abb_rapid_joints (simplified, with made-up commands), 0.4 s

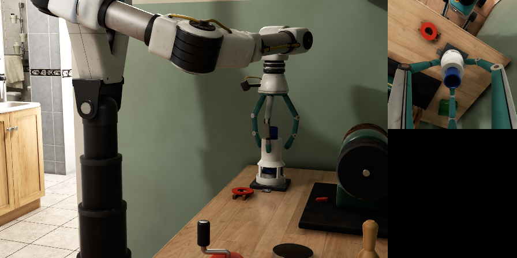R joints 69 6 -78 79 -113 95 158, 477 132 116, 0 0 -100, -2 100 0, 72, tips 0 -42 200, 37 21 200, -37 21 199. Torso joints 495. Camera 770 -1193 384, -37 92 -16, 93 37 0
MoveAbsJ [68.7,6.3,-77.7,78.8,-112.8,94.9,158.2], v10, fine, tool0;
g_MoveTo 72.0;
Set_thumb [0.0,-42.2,199.6];
Set_index [36.9,21.2,199.8];
Set_middle [-36.9,21.1,199.1];
Set_torso [494.9];

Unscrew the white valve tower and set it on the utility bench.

MoveAbsJ [68.3,6.5,-77.9,78.9,-113.2,94.4,158.0], v20, fine, tool0;
g_MoveTo 71.7;
Set_thumb [0.0,-42.1,199.8];
Set_index [37.2,21.2,199.8];
Set_middle [-37.5,21.4,199.8];
